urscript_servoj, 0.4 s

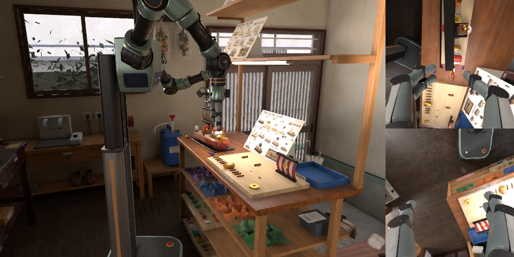R joints -28 136 122 116 -43 -58, 411 -361 362, 0 0 -100, 0 100 0, 126, tips 0 -75 146, 12 74 147, -12 74 147. L joints 11 52 103 55 -109 -142, 447 454 293, 1 -1 -100, 89 46 0, 52, tips 0 35 146, 12 -34 147, -12 -34 147. Torso joints 880. Base. Camera 335 -1398 593, -2 97 -24, 100 2 -1
servoj([-0.4873, 2.3824, 2.1256, 2.0281, -0.7436, -1.0076]) # right
rq_move(0) # right
set_thumb([0.000, -0.075, 0.146]) # right
set_index([0.012, 0.074, 0.147]) # right
set_middle([-0.012, 0.074, 0.147]) # right
servoj([0.2005, 0.9029, 1.7946, 0.9654, -1.8938, -2.4721]) # left
rq_move(151) # left
set_thumb([0.000, 0.035, 0.146]) # left
set_index([0.012, -0.034, 0.147]) # left
set_middle([-0.012, -0.034, 0.147]) # left
set_torso([0.880])
set_base([0.000, 0.000, 0.0000])

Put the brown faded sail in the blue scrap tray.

servoj([-0.4887, 2.3837, 2.1239, 2.0295, -0.7430, -1.0091]) # right
servoj([0.0763, 1.2472, 1.7210, 1.2647, -1.6914, -2.5268]) # left
set_index([0.012, -0.034, 0.146]) # left
set_base([0.000, 0.000, -0.0005])
